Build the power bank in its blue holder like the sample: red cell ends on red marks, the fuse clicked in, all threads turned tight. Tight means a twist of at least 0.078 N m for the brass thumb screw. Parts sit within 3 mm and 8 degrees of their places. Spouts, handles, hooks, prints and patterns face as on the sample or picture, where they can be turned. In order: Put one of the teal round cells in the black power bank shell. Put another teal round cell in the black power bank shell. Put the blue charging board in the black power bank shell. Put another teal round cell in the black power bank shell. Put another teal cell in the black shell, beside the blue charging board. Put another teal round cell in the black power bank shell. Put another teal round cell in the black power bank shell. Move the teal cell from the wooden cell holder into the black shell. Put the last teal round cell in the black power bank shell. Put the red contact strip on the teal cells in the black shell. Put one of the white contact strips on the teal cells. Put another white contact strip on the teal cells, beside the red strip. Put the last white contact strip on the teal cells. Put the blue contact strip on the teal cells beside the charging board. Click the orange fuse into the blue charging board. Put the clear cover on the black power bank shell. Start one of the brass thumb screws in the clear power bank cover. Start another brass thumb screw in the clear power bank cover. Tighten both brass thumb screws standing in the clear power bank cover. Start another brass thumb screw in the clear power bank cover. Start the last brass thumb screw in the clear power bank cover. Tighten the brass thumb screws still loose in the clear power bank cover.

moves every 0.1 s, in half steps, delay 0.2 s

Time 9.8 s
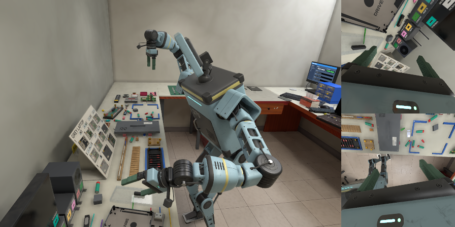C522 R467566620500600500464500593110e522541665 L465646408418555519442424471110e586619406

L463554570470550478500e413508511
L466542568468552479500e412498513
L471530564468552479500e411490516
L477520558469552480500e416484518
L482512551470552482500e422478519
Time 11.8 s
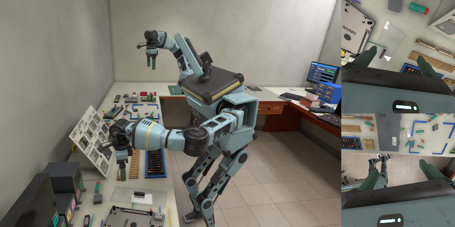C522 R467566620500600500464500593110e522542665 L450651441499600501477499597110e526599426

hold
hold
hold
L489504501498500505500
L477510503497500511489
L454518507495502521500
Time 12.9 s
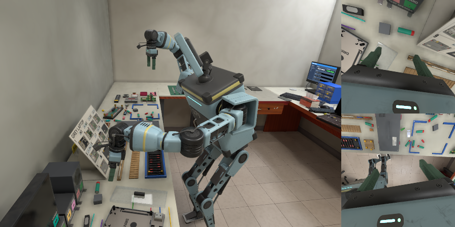C522 R467566620500600500464500593110e522542665 L431659444469595493479500598082e523605430

L471542502497500515500e496520509
L489528501499500507500e500510504
L497514499
hold
hold
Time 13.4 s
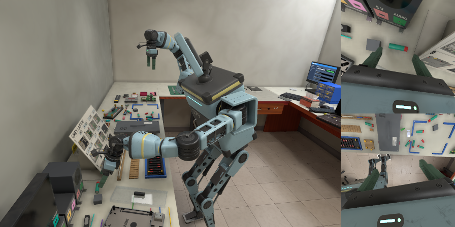C522 R467566620500600500464500593110e522541665 L423668445457590492480500598082e521610433

hold
L497504499
L493512499498498501491
L487522498
L483530498500498500500
L483530498
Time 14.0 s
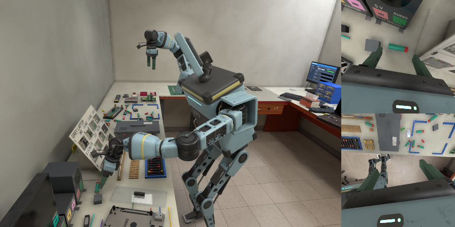C522 R467566620500600500464500593110e522541665 L422671445457590491479500598075e520611435

L487526498500498500500
L492518498
L493512499
hold
hold
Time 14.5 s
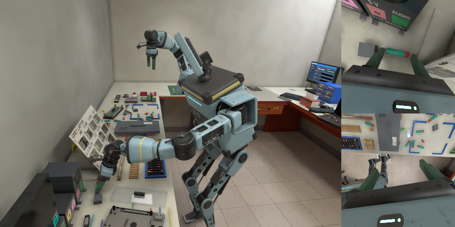C522 R467566620500600500464500593110e522541665 L418677444457590490478500598073e517614441

hold
L500500500500500500487
hold
hold
hold
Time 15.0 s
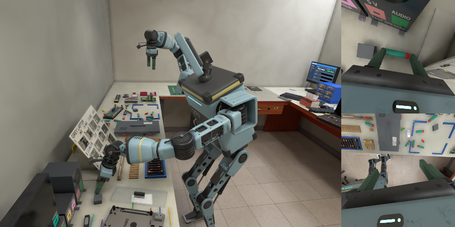C522 R467566620500600500464500593110e522541665 L418678444457590490478500598063e517614441

L500494500
L500482500
L505462502500498500500
L512444505501492497500
L538438516503476494500
L577444533506454486500
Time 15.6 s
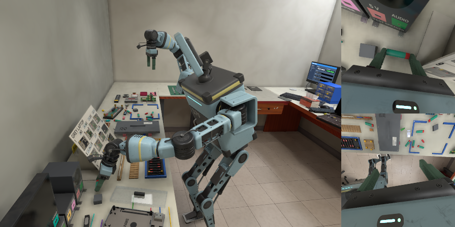C522 R467566620500600500464500593110e522541665 L419672445457590490477500597063e518611438

L609460546508436482500
L623480556513424482500
L630498560517420482500
L629504562520420482500
L628506565521420484500e531524477
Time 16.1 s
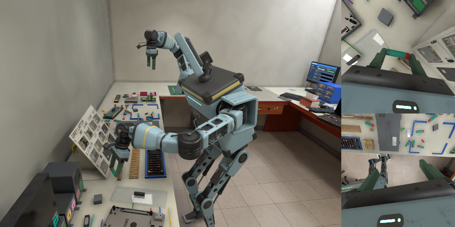C522 R467566620500600500464500593110e522541665 L447661457481596481426499567063e525608429

L629506567523420488500e536528474
L620514563523424492500e543538475
L603526556522434495500e547542477
L577534542517450498500
L543536525510472497500
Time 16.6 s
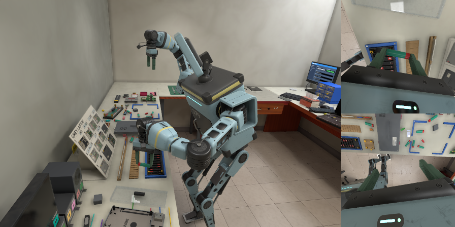C522 R467566620500600500464500593110e522541665 L477663472498600493400499509063e535617422

L515526510504488498500
L505512504
L503504501502500499500
hold
L500500500
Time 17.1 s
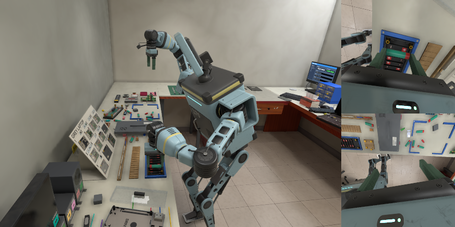C522 R467566620500600500464500593110e522541665 L486669476500600499401500490063e539621421

L500504500
L500510500503502501500
L502520499
L499528498
L499528498
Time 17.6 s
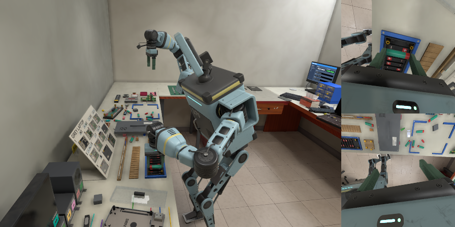C522 R467566620500600500464500593110e522541665 L486671476500600501400500491063e540622421

L500520500
L501512502
L500506500
hold
hold
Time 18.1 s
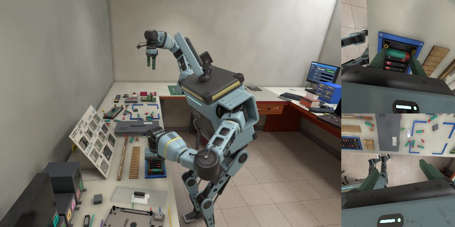C522 R467566620500600500464500593110e522541665 L486676476500600501400500491063e541624421

L500502500500500500508
hold
hold
hold
L500498500
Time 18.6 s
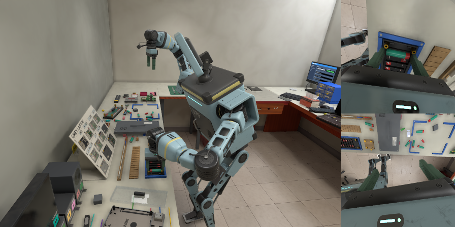C522 R467566620500600500464500593110e522541665 L486677476500600501400501491071e541625421

L500490500
L499478498
L499466498
L500456500
L501444502
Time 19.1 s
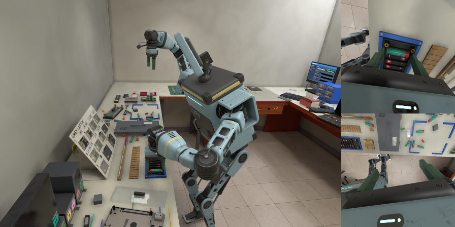C522 R467566620500600500464500593110e522541665 L486672476500600501400500491071e540623421

L501440502
L500454500
L500470500
L500486500
hold
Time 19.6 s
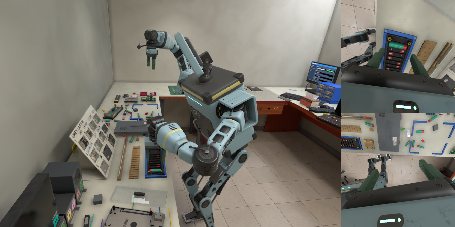C522 R467566620500600500464500593110e522541665 L486659476500600501400500491071e538618420

hold
hold
B508502500
B520504499
B526505499
L494506497502500499500 B520504499
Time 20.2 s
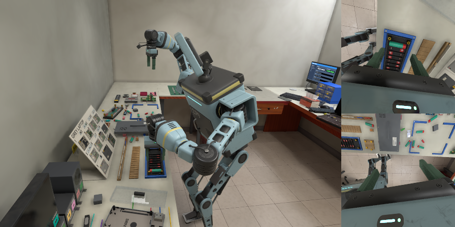C522 R464566618500600500464500593110e519541663 L482658473500600501400500491071e535617418

hold
hold
hold
hold
hold
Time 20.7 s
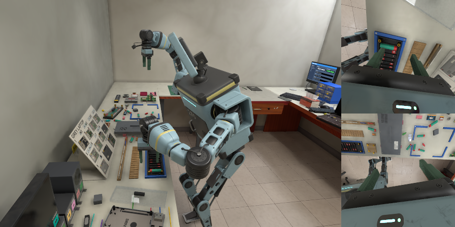C522 R461566616500600500464500593110e515541661 L479659472500600502400500491071e530617415

hold
hold
hold
hold
L497500499
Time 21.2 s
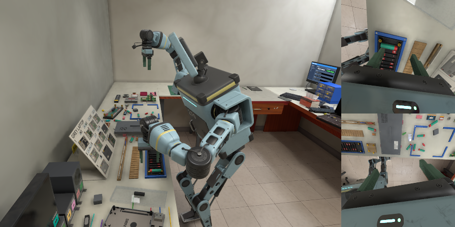C522 R460566616500600500464500593110e515541661 L479659471500600502400500491071e530617415

R499506503500502500500 L502500495
R496518509500510500500 L508498482
R490536519500520500491e510510510 L519498460
R482562530500534500500e513522520 L529498432
R477584542500546500482e507538530 L538496407
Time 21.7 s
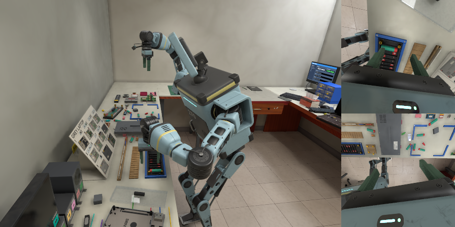C522 R458572619500600500474500597103e515543662 L481659465500600502400500491071e534617413

R473602551500554500500e506548536 L546494391
R470610555500558500490e508546532 L550494382
R469614556500560500500e509538525 L553496379
R469612556501560502491e507528517 L549496385497500499500
R469612556501560502500e504520512 L543496395
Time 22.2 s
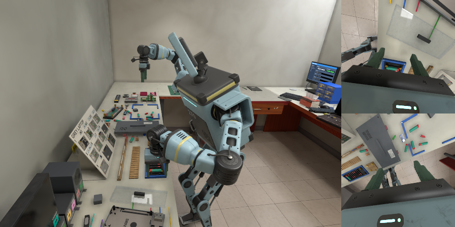C522 R452598632500600499521501598082e517554670 L492658437500600501400500491071e560611401

R469612556500560500491e494514506 L534496416
R469612556500558500500 L523496445
R467614556500560500491 L512498468
R467614556500560500500 L505500488
R469614556500560500491
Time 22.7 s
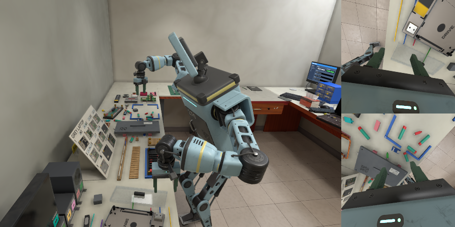C522 R444629647500600499571500571055e515560672 L500657417500600500400500491071e574606398

R470614555501558502500
R473610551501554502494
R475602543500544500500
R482582530500530500500
R490556515501516502500
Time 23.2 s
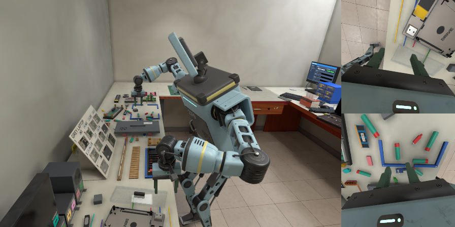C522 R436662662501600499597500525040e505571674 L500657417500600500400500491071e574606398

R497530506501508502500
R499512503
hold
hold
hold
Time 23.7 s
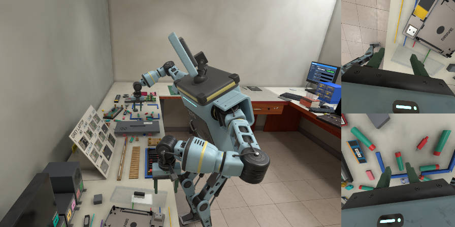C522 R436668663500600500598500519040e502576674 L500657417500600500400500491071e574606398

R502506499500500500497
R504514498500500500487
R505528497
R506538499
R504536500
R502530499
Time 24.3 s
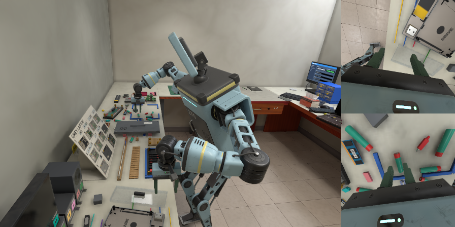C522 R437675663500600500598500520027e501578674 L500657417500600500400500491071e574606398

R500522500
R500516500
R500508500
hold
hold
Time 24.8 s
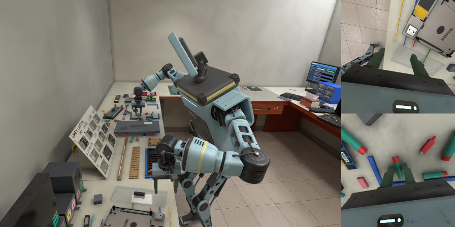C522 R437679663500600500598500520027e500581674 L500657417500600500400500491071e574606398

hold
R500500500502500499488
hold
R500500500500500500500
hold
R500492500
R500480500
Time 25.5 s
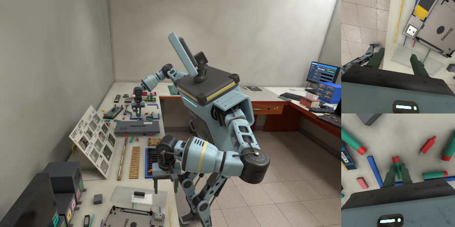C522 R437679663500600500598500520017e500581674 L500657417500600500400500491071e574606398

R501462497500498500500
R503446489500496500500
R511438465500490500500
R522438427500482500500
R533452396500474500500
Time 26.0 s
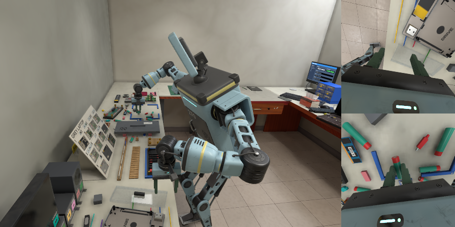C522 R438668659500600500597500523017e503574674 L500657417500600500400500491071e574606398

R538476380500470500500
R539494374499468498500
R538500373499466498500e473558505
R537500375500468500500
R537500378500470500500
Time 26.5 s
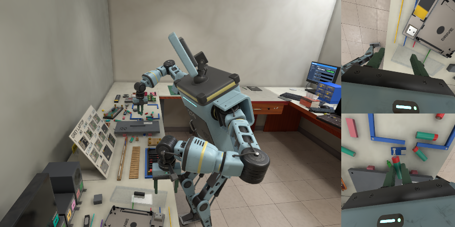C522 R447661627500600500587500550017e500577674 L500657417500600500400500491071e574606398

R538502380499470498500e448654480
R537502378497468499500e438658452
R536500374500466500500e424642423
R539500370500468500500e418620399
R537500371500468500500e413576390
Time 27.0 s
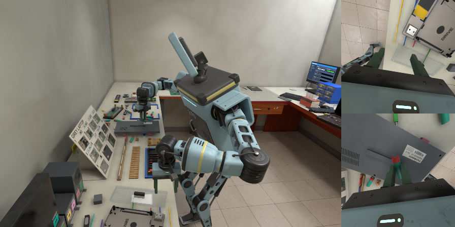C522 R457661589500600500566500576017e484615664 L500656417500600500400500491071e574606398

R539500370499466498500e412534386
R539500370499466498500e415502380
R539498370498468501500e421482374
R540500372498468501500e428466371
R540500372499468498500e445470364
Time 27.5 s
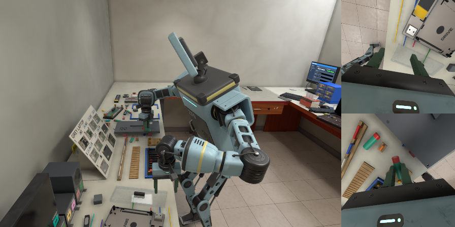C522 R466661557499600500542500591017e460623632 L500656417500600500400500491071e574606398

R540498372499466498500e462474362
R540498372499466498500e478476362
R540500372497468499500e494488362
R540502372497468499500e510498367
R538512380499468498500e521504379
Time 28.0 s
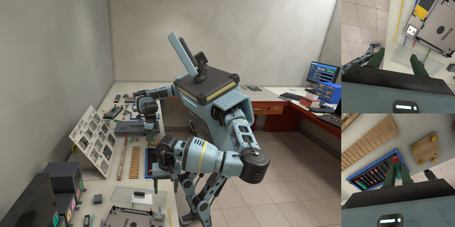C522 R476661522499600501512499599017e451617593 L500657417500600500400500491071e574606398

R532526394499472498500e527508399
R523536420497480499500e526514429
R513536457497490499500
R505528484497496499500
hold
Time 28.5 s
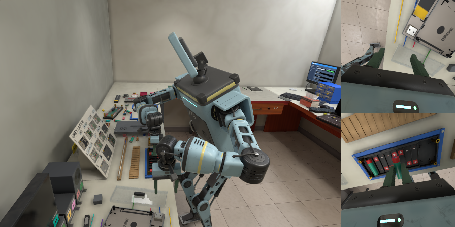C522 R483669497500600501490499600017e456619569 L500657417500600500400500491071e574606398

hold
hold
R500500500
R500504500
R498510501501498502500
R498518501
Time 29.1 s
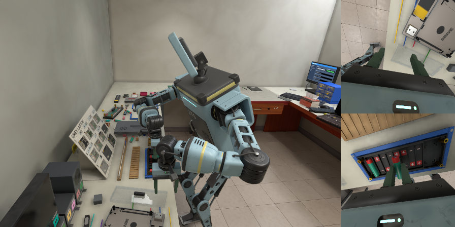C522 R483670497500600500490500599017e457620569 L500657417500600500400500491071e574606398

R498526501
R498528501501500502500
R498522501
R499512498
R500506500
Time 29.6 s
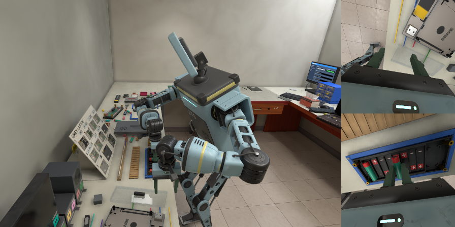C522 R482676497498600501489499599017e458623569 L500657417500600500400500491071e574606398

hold
hold
hold
R500500500500500500509
hold
hold
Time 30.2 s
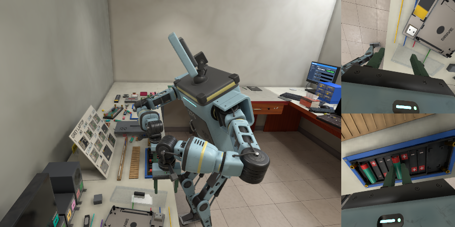C522 R482677497498600501489499599018e458623570 L500657417500600500400500491071e574606398

hold
R500494500
R500482500
R498464505500498500500
R495446516500494500500
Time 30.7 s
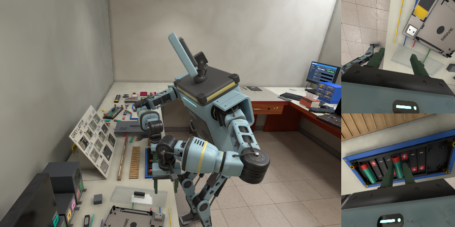C522 R482676497498600501489499599026e458622569 L500657417500600500400500491071e574606398

R489440542500486500500e476464536
R478448582500472500500e467466577
R469466612500462500505e467476611
R465486625500458500500e474484630
R465496630500458500500e486486639
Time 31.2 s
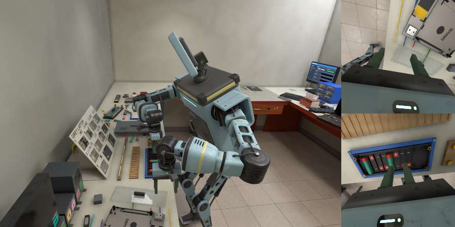C522 R479663510498600500474499596026e451615585 L500657417500600500400500491071e574606398

R466500632500456500500e502486642
R465502633500456500500e516482648
R466504632503456501500e529478648
R465502630503456501504e545474646
R465500630502456499500e562472644
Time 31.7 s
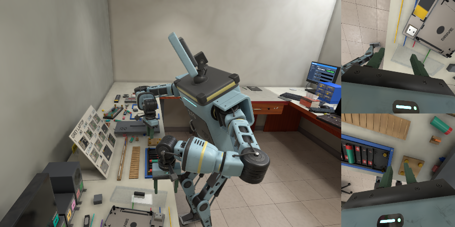C522 R470662549499600499434500575031e454610625 L500657417500600500400500491071e574606398

R465500630502456499500e577468638
R465500630501458502500
R465500630501456502500
R465500630503456501500
R465500630503456501505
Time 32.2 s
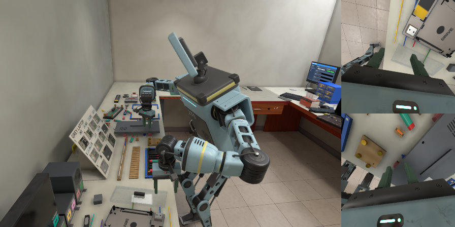C522 R461662585499600499410500543035e477601661 L500657417500600500400500491071e574606398

R464500628503456501500
R465500630503456501500
R465500630500456500500
R467506624500456500500e571478526
R470514609501462502500e549490515
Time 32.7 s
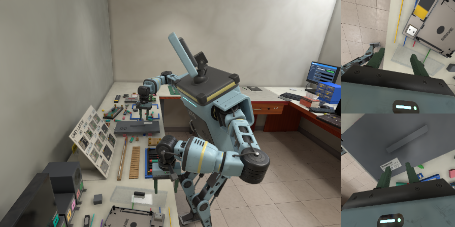C522 R453662621500600499400500504040e504592677 L500657417500600500400500491071e574606398

R477522583503470501500
R485526551503482501500
R493522522500492500500
R498510505500496500500
hold
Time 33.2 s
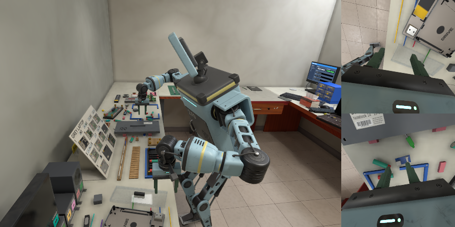C522 R448667640500600500402500481040e511590679 L500657417500600500400500491071e574606398

hold
R500508500500500500496
R500516500500498500486
R501526502
R501536502501496502500
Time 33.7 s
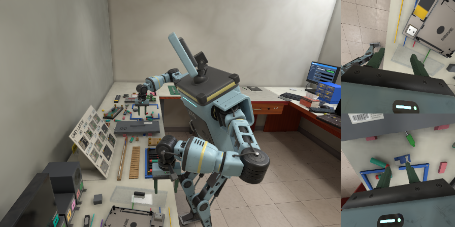C522 R448669640500600500402500480029e510590679 L500657417500600500400500491071e574606398

R500536500
R502528499500498500500
R500520500
R500516500
hold
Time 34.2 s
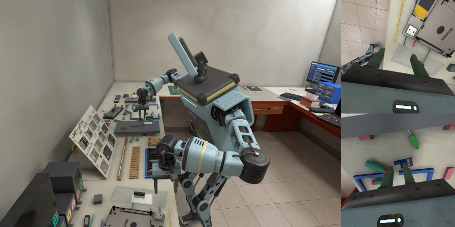C522 R448677641500600500403500477026e508591678 L500657417500600500400500491071e574606398

hold
hold
R500500500500500500487
R500500500
hold
hold
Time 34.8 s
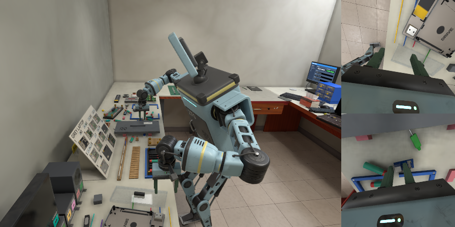C522 R448678641500600500403500477018e507591678 L500657417500600500400500491071e574606398

R500494500
R500482500
R501464497
R504448491
R512442467
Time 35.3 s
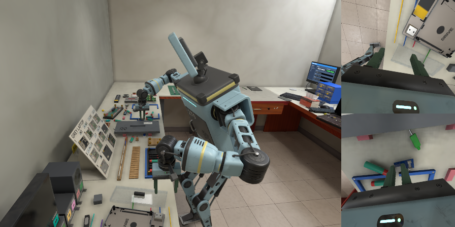C522 R448676640500600500403500477016e509591678 L500657417500600500400500491071e574606398

R521444430500502500500
R527458399500504500500
R533478384
R537494378499504498500
R536500376499504498500
